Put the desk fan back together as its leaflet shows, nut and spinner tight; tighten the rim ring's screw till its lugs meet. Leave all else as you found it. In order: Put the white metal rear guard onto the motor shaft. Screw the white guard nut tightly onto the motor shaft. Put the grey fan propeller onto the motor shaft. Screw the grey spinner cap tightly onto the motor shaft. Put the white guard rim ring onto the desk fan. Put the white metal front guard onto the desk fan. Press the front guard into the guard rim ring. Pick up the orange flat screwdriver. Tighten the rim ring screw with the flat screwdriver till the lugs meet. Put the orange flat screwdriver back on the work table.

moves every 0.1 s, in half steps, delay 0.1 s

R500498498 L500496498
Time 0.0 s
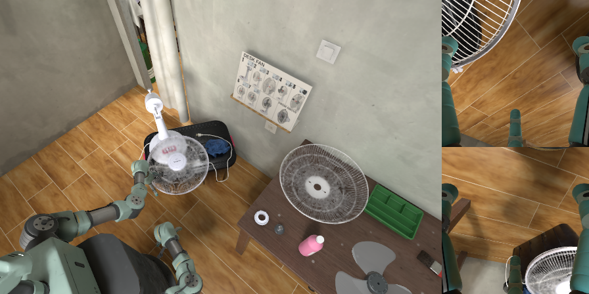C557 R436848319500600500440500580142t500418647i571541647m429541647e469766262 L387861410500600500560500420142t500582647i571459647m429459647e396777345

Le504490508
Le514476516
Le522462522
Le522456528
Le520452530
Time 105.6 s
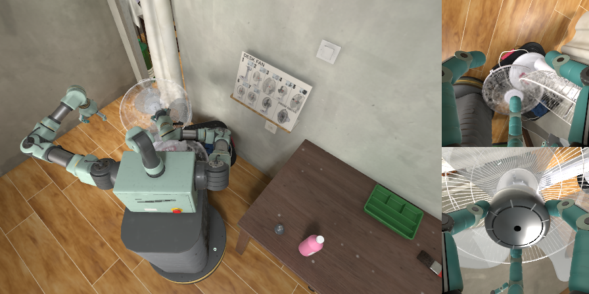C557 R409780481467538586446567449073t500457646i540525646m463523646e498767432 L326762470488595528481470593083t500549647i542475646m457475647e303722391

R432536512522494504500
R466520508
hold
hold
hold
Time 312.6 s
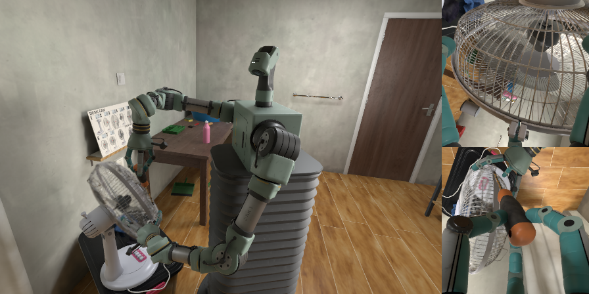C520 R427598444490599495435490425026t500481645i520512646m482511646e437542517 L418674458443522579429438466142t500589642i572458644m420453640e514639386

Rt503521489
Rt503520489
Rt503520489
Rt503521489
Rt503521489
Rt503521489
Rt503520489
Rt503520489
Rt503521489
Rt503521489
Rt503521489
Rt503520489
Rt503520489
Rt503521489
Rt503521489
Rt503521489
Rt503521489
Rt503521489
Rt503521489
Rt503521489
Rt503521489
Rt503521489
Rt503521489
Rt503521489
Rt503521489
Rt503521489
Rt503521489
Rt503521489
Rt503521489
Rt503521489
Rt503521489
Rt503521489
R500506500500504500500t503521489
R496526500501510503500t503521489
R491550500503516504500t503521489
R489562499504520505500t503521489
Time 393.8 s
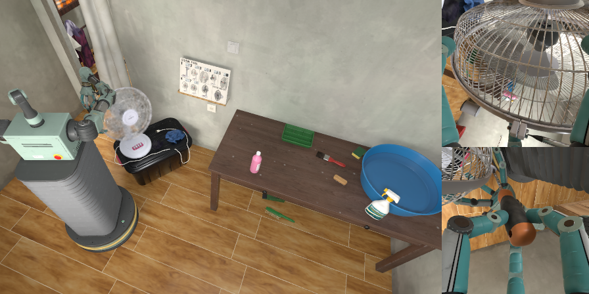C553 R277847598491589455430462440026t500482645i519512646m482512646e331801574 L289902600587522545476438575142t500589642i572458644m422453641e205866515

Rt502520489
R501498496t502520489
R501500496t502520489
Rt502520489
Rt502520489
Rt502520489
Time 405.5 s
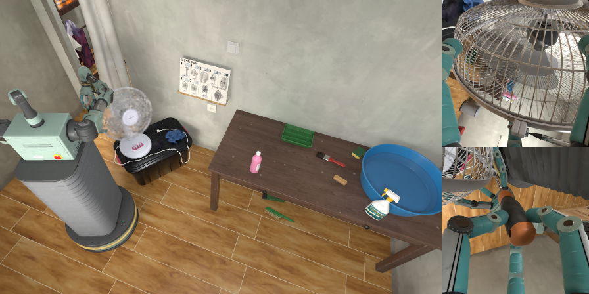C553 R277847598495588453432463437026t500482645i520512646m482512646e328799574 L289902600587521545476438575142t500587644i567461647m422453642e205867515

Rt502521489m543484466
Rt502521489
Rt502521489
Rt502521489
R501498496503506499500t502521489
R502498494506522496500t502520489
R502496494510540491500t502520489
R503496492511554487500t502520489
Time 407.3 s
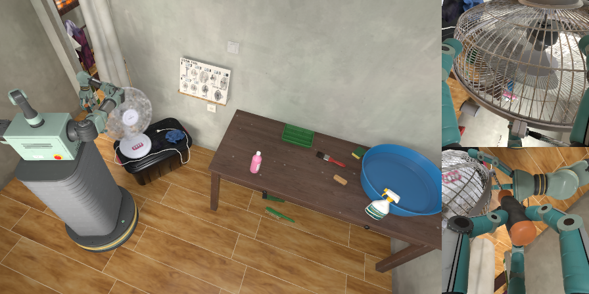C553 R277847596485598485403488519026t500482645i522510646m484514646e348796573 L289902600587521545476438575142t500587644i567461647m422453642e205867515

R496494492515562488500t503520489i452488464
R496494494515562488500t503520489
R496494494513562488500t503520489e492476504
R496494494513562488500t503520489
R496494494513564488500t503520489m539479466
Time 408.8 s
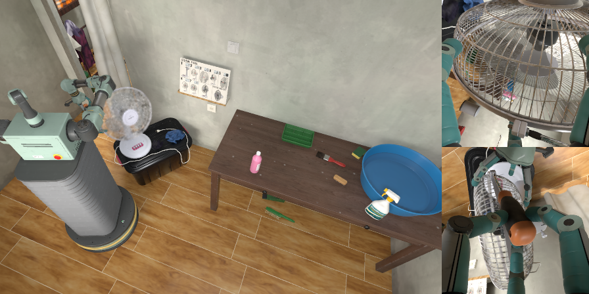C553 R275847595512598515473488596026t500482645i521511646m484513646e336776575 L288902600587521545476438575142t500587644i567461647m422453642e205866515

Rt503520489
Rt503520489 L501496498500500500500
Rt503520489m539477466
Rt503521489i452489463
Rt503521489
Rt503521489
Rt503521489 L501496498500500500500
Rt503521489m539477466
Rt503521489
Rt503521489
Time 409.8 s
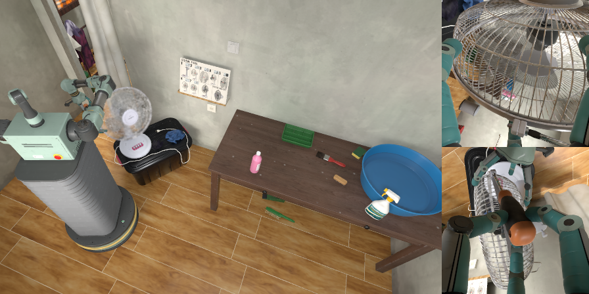C553 R275847595512598515473489596026t500482645i521511646m483513646e336776575 L288902600587521545476439575142t500587644i567461647m424453642e205867515

R503494499499496502500t503521488 Lt500496502i502499500m507507504
R504494499495478507500t503521488 Lt500505497i511494495m498502500
R506494500492464510500t503521488 Lt500517488i522487486m486495491
R506494500490454511500t503521488 Lt500522483i525486482m481492486
R506492500492460510500t503521488 Lt500516487i518489486m484492487
R503492499495474507500t503521488i453484461m541480466
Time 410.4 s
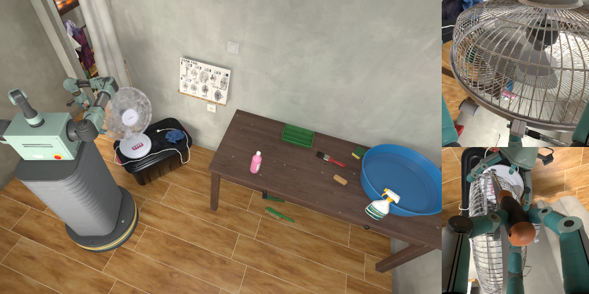C553 R276847596505599513457491590026t500482645i518513646m481510646e341779575 L288901600587521545476439575142t500602633i586450636m413449636e205866515

R499488497t503521488i454482459m543482466 Lm497498497
R496484499499496502500t503521488i456481460
R493470502499494504500t503521488i458482462m545484466
R488442509495480507500t503521489i458481463m545485466
R488422509493470508500t502521489i462477464m548488465
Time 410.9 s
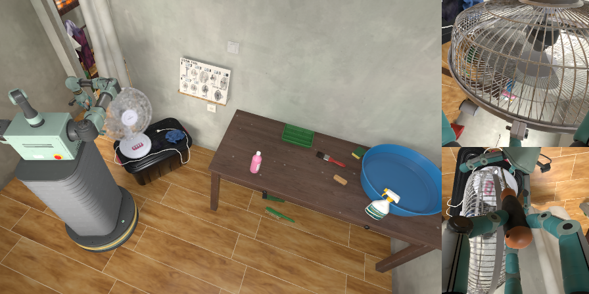C553 R275844596501599511446491584027t500482645i510518643m475504647e343779574 L288901600587521545476439575142t500609627i595445629m405445628e205866515

R487406502494470506500t502520489i464474464m550490464
R485402488494478504500t502520489i466474466m551491464e491452497
R483402477497486503500t502520489i467474469m552492464
R484402469497490501500t501520489i468474470m552493463
R483402464499492502500t501521489i469474470m552493463
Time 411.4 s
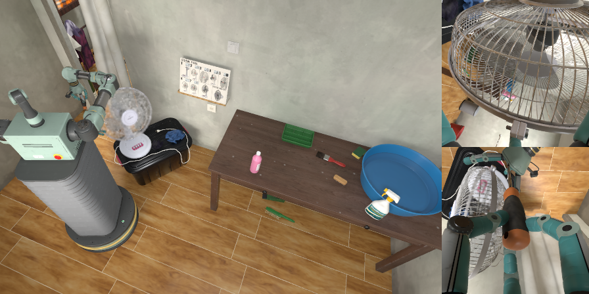C553 R272826595495600506433492574026t500482645i510517644m475504647e342768573 L288902600587521545476439575142t500609627i595445629m405445628e205866515

R483402464499494502500t501521489i468474471m552493463
R485404465499494502500t501521488i466475469m550491463
R487414470497496501500t501522488m548488464
R491442478t501522488i458480466m544486466
Rt501522487i455483465m540483467
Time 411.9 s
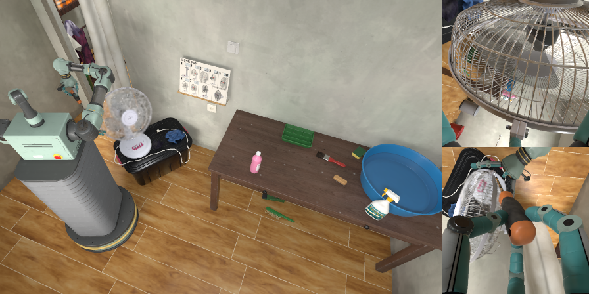C553 R269807589494600505430492571026t500482645i523509647m486514645e340754570 L288901600587521545476439575142t500609627i595445629m405445628e205866515

Rt502522488i453485465m538482469
Rt502521488
Rt502521488i452485464m537481468
Rt502521488i452486464m537480468 L499496497
Rt502521488 L483494488501500503500
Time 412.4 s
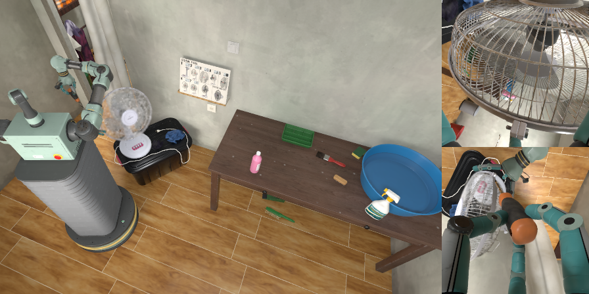C553 R268805588494600505430492571026t500482645i523509647m486514645e340754570 L288901600587521545476439575142t500609627i595445629m405445628e205866515

Rt502521488 L461490478
Rt502521488i452486464m537480469 L443484469
Rt502521488 L434480464
Rt502521488 L431480462
Rt502521488 L429478462
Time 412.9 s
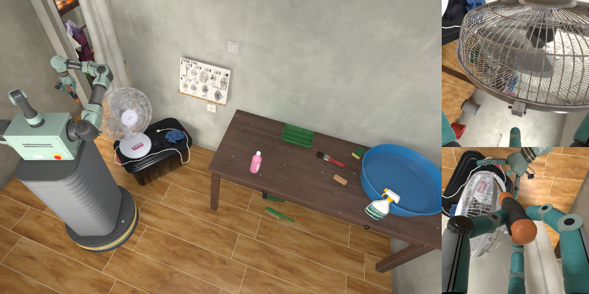C553 R268805588494600505430492571026t500482645i522511647m485513645e340754570 L279899596586522545476438575142t500609627i595445629m405445628e194866509

Rt502521488i453485464 L429478460
Rt502521488m539481468 L431478462
Rt503521488 L449484469
Rt503521488
Rt503521488 L492494493
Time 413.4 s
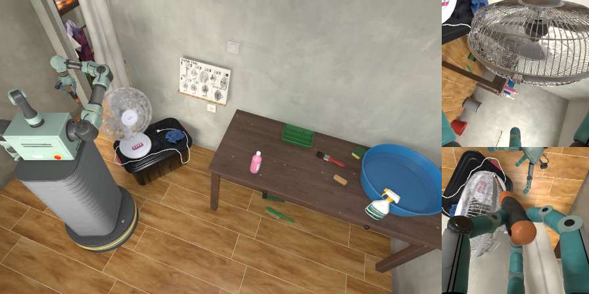C553 R268805588494600505430492571026t500482645i520512646m483512646e340754570 L266896588587522545476438575142t500609627i595445629m405445628e182863502

Rt503521488i454484464
Rt503521488
Rt503521488
Rt503521489i455482464 Lt500499501i500501501m501501501
Rt503521488i455482463 Lt500494505i495503505m505503505
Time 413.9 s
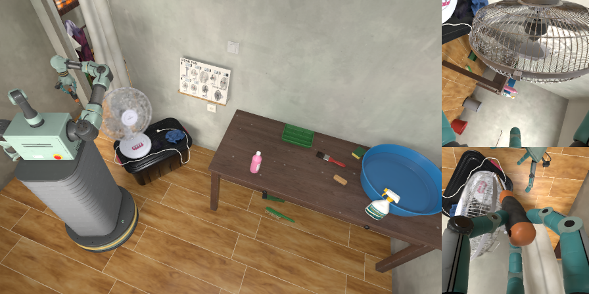C553 R268805588494600505430492571026t500482645i519514646m481511646e340754570 L265896588587522545476438575142t500609627i595445629m405445628e182863501

Rt503521489 Lt500485513i486508512m513508512
Rt502521488i456482464 Lt500478516i480512515m520512515
Rt502521488m542484467 Lt500480514i481511513m520511513
Rt502521488i457481464
Rt502520488m543485467 Lt500494503
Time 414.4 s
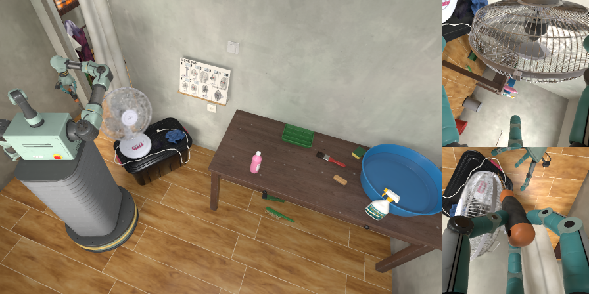C553 R268805588494600505430492571026t500482645i518514646m481510646e340754570 L265896588587522545476438575142t500588644i577455643m423455643e182863501

Rt502520488
Rt502520489i457481465
Rt502520489i458481465 L487488508501498503500t500494500i493504500m507504501
Rt502520489i458480465 L457466531505494508500t500488500i489506500m511507501
Rt502520489 L424444558508490513500i490506500m510506500
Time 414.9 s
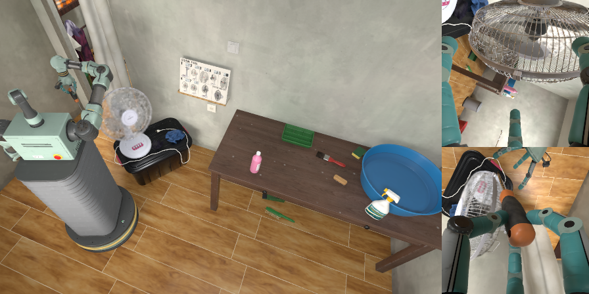C553 R268805588494600505430492571026t500482645i518514646m481510646e340754570 L264895589586522546476438575139t500578647i567461647m433461647e181862502

Rt502520489m543486467 L403428574511486517500t500492499i491505499m509505499
Rt502520489 L396422575511484517500t500494500i491505500m509505500
Rt502520489 L395416573511484517500t500495500i490506500m509506500
Rt502520489 L398410570512484515500t500494500i490506500m510506500
Rt502520489 L400404566512482515500t500493500i490506500m509506500
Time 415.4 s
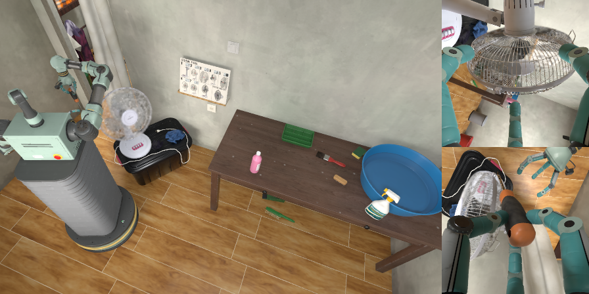C553 R268805588494600505430492571026t500482645i518514646m481511646e340754570 L244881604578528555477430568107t500565647i552470647m448470647e166850509

Rt502520489 L401400562514482514500t500492500i490506500m510506500
Rt502520489 L402396558514482514500t500492500i490506500m510506500
Rt502520489i458480465m543486467 L405392553515482512500t500492500i490506500m510506500
Rt502520489 L408388548515482512500t500491500i490506500m510506500e456442510
Rt502520489 L410384542516482510500t500491500i489506500m511506500
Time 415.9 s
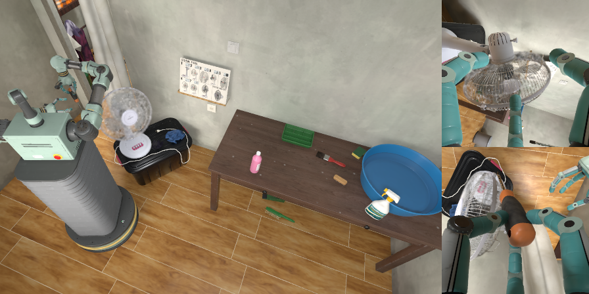C553 R268805588494600505430492571026t500482645i519513646m481511646e340754570 L222861617568529567476422558075t500552647i537479647m463479647e155836512

Rt502520489 L412382538516482510500t500489500i489506500m511506500
Rt502520489i458480465 L422394534514484507500t500488500i495503500m505503500
Rt502520489 L450428520t500488500i496503500m505503500
Rt502520489 Lt500488500
Rt502520489 L496486501502498501500t500494498i489506496m511506496
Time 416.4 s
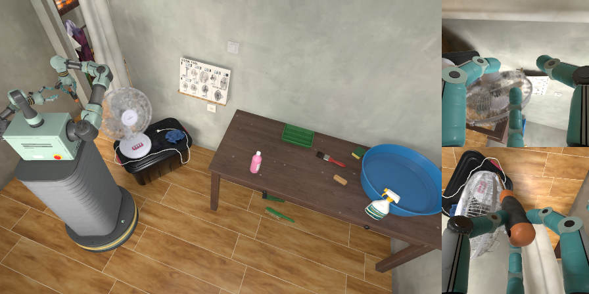C553 R268805588494600505430492571026t500482645i519513646m481511646e340754570 L206841624559526577475416548047t500535647i526485647m474485647e149827512

Rt502520489 Lt500498500i499500500m501500500
Rt502520489 Lt500498500
Rt502520489i458479465
Rt502520489
Rt502520489m543486468 L503494497
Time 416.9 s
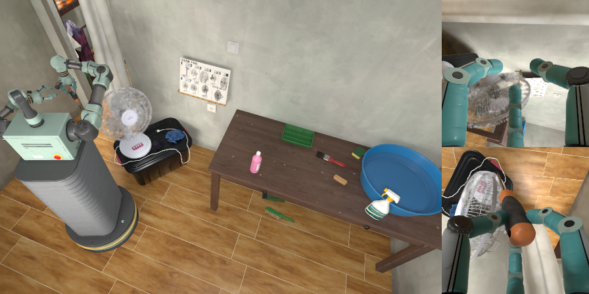C553 R268805588494600505430492571026t500482645i519513646m482511646e340754570 L206840625558526577475416547040t500529646i524486647m477486647e148827512

Rt502520489 L507490498501500496500
Rt502520489 L509486499502500494500
Rt502520489 L513482500503500491500e506504506
Rt502520489 L513476498504500489500e504500508
Rt502520489 L515470499505500485500e504500508
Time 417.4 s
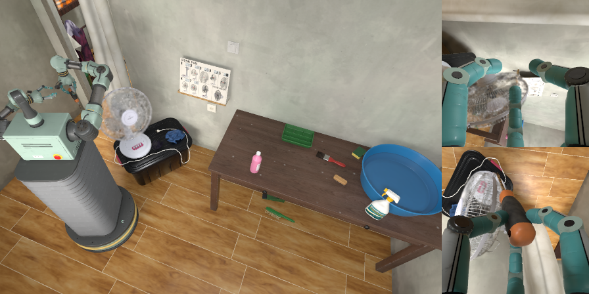C553 R268805588494600505430492571026t500482645i519513646m482511646e340754570 L207839625559523577472416547040t500528646i524486647m476486647e149827512

Rt502520489 L517466500504500482500e505504508
Rt502520489 L516462502505500481500e509508510
Rt502520489 L518458502506498477500e509508510
Rt502520489 L516456504507498475500e510508508
Rt502520489 L516454504506496472500e511510510
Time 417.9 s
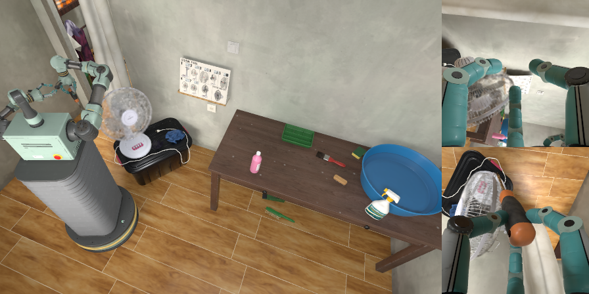C553 R268805588494600505430492571026t500482645i519513646m482511646e340754570 L210831626561512578460419543040t500528646i524486647m476486647e149827513

Rt502520489 L512450507506496470500e511510510
Rt502520489 L510448508505494468500e511512510
Rt502520489 L505450508503492467500e513512511
Rt502520489 L501450509502490465500e513512511
Rt502520489 L496452511500490464500e513512511
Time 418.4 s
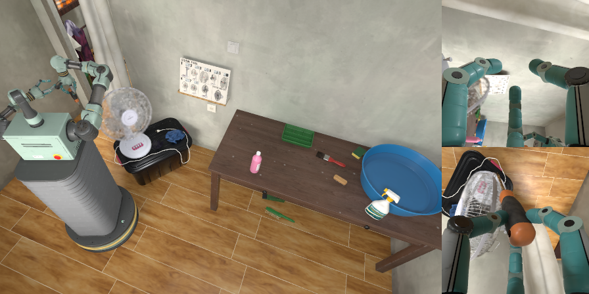C553 R268805588494600505430492571026t500482645i519513646m482511646e340754570 L211821628559496581442429539040t500528646i524486647m476486647e151829515

Rt502520489 L493456514498488463500e515512512
Rt502520489 L490462516496486463500e515512512
Rt502520489 L488468517492484463500
Rt502520489 L485478518488484462500
Rt502520489 L482486519484484462500
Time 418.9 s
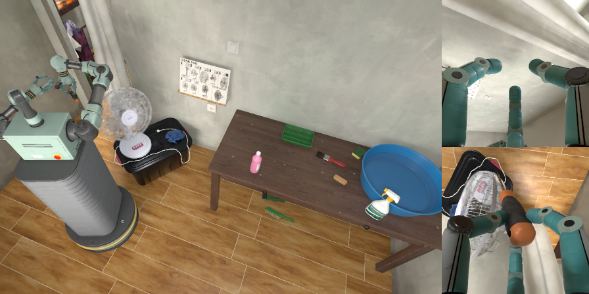C553 R268805588494600505430492571026t500482645i519513646m482511646e340754570 L209814631548483586422448534040t500528646i524486647m476486647e153831516

Rt502520489 L484494520481484464500
Rt502520489 L485504518477484464500e514510514
Rt502520489 L489514517474486465500e516512514
Rt502520489 L492524516469488468500e517512512
Rt502520489 L495534513466490471500e514510514
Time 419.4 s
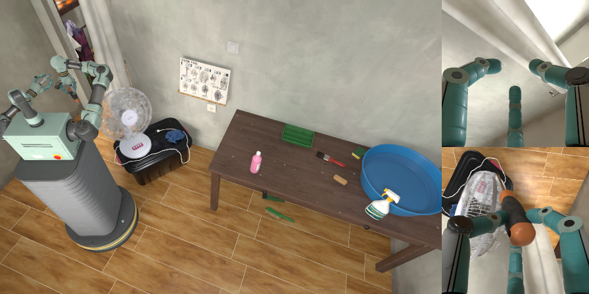C553 R268805588494600505430492571026t500482645i519513646m482511646e340754570 L205814636534486593408475530040t500528646i524486647m476486647e155833518

Rt502520489 L498544510462490476500e512508513
Rt502520489 L502554505459492479500e512508513
Rt502520489 L502560501457494484500e511506510
Rt502520489 L499566496455496490500e509504510
Rt502520489 L495574490453500496500e508502507
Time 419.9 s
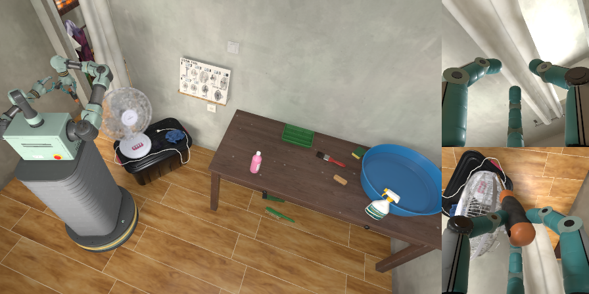C553 R268805588494600505430492571026t500482645i519513646m482511646e340754570 L204826638528508596404499528040t500528646i524486647m476486647e157835519

Rt502520489 L493578483453504502500e506502506
Rt502520489 L490580475452508508500e503502503
Rt502520489 L491578465454514511500e501502503
Rt502520489 L490574456453520513500e502502501
Rt502520489 L493568449457526514500e500500500
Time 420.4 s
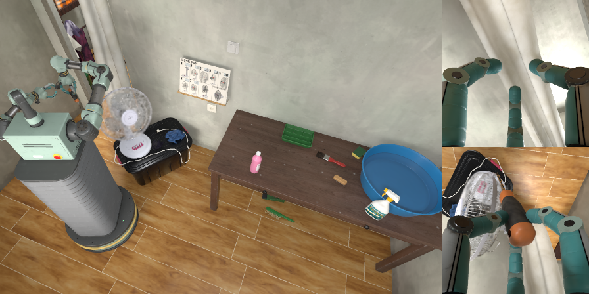C553 R268805588494600505430492571026t500482645i519513646m482511646e340754570 L202844634531540586405506531040t500528646i524486647m476486647e158835519

Rt502520489 L496558441459532513500e500500500
Rt502520489 L500550434464538512500e501500498
Rt502520489 L504538431469544510500e501500498
Rt502520489 L509526429476550506500e501500498
Rt502520489 L511516428482552502500e498500499
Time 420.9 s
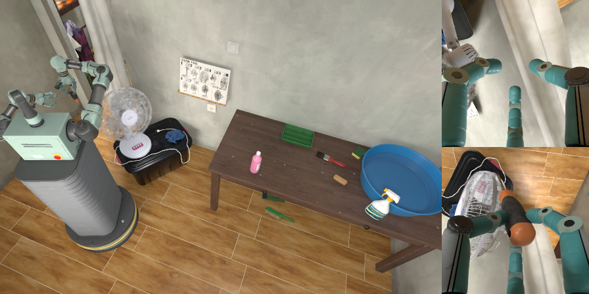C553 R268805588494600505430492571026t500482645i519513646m482511646e340753570 L201856621545564563415509552040t500528646i524486647m476486647e157835517

Rt502520489 L514506426487554500500e498500499
Rt502520489 L514496426492554497500e500502500
Rt502520489 L514488431498554495500e502502501
Rt502520490 L514482433501552492500e502502501
Rt502520490 L512478436506550489500e502500501
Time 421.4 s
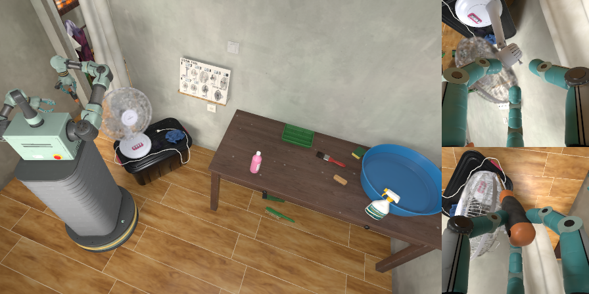C553 R268805588494600505430492571026t500482645i519513646m482511646e340754570 L204857606564567538440513579040t500528646i524486647m476486647e156836516

Rt502520489 L509474439509548488500e502500501
Rt502520489 L505472444513546488500e501500503
Rt502520489 L503470450515544486500e501500503
Rt502520489 L504470455515540486500e501500504
Rt502520489 L502472458515536486500e501500503
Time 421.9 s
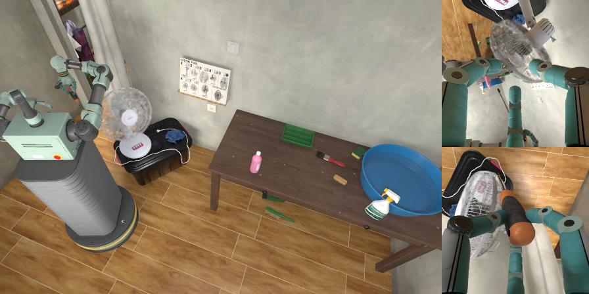C553 R268805588494600505430492571026t500482645i519512646m482511646e340754570 L205852594579558518471510595040t500528646i524486647m476486647e156836515

Rt502520489 L501474462517530489500e501500503
Rt502520489 L499474468517526489500e501500503
Rt502520489 L499478472514522490500e501500503
Rt502520489 L500480477512520491500e502500505
Rt502520489 L499484480511516493500
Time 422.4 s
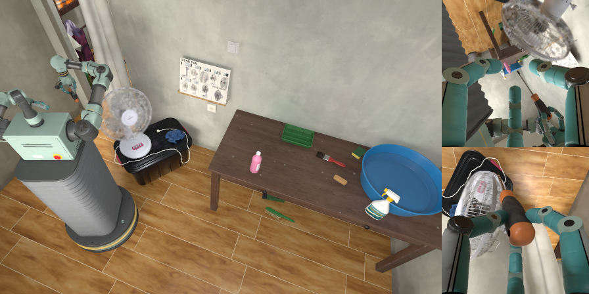C553 R268805588494600505430492571026t500482645i519512646m482511646e340754570 L205847587586550508491500600040t500528646i524486647m476486647e155836514

Rt502520489 L499486485508512495500
Rt502520489 L500490489506508496500
Rt502520489 L503494492
Rt502520489
Rt502520489
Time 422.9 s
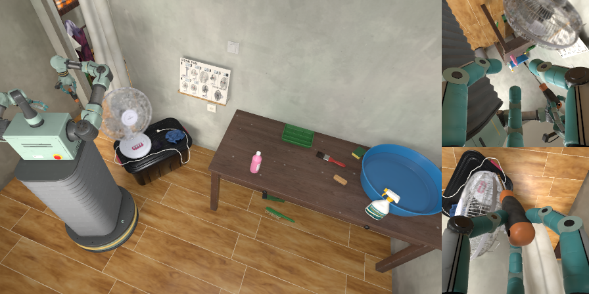C553 R268805588494600505430492571026t500482645i519512646m482511646e340754570 L205845584588547504498496600040t500528646i524486647m476486647e155836514

Rt502520489
Rt502520489
Rt502520489
Rt502520489
Rt502520489
Rt502520489
Rt502520489 L503496497
Rt502520489i457481465
Rt502520489
Rt502520489
Rt502520489
Rt502520489
Rt502520489 B499499500
Rt502520489 B496495498
Rt502520489 B489489494
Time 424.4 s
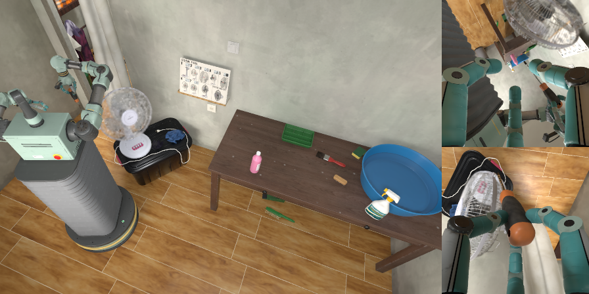C553 R268805588494600505430493571026t500482645i519512646m482511646e341754569 L206846584588546504498496600040t500528646i524486647m476486647e156836513

Rt502520489m542486469 B480481490
Rt502520489 B472473486
R510492489502498501500t502520489 B466466483
Rt502520489 B461460480
Rt502521489 B456456478
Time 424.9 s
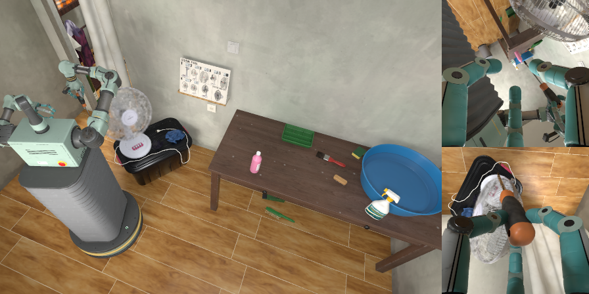C553 R291805573494600505433492574026t500482645i519512646m482511646e362753550 L228845572588547499503496600040t500528646i524486647m476486647e174836505

Rt502521489 B453454477
Rt502520489 B452453476
Rt502520489 B452453475
Rt502520489 B453454476
Rt502520489 B456456478
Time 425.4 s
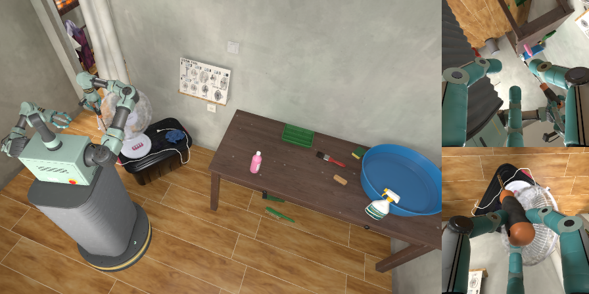C553 R325805546495600506440492580026t500482645i519512646m482511646e393754518 L262845551588547491512496599040t500528646i524486647m476486647e202836489

Rt502520489 L501498498 B460460480
Rt502520489 B465465482
Rt502521489 B471472485
Rt502521489 B479479489
Rt502520489 B487487493
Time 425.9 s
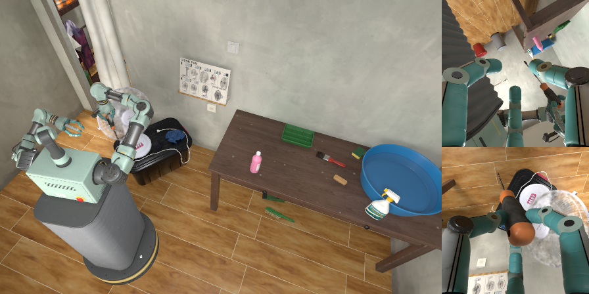C553 R347805526495600506445492583026t500482645i519512646m482511646e413754494 L285845535587547486518496598040t500528646i524486647m476486647e221836477

Rt502520489 B495494497
Rt502521489 B499497499
Rt502521489 B501494500
Rt502521489 B500489499
Rt502520489 B500484497
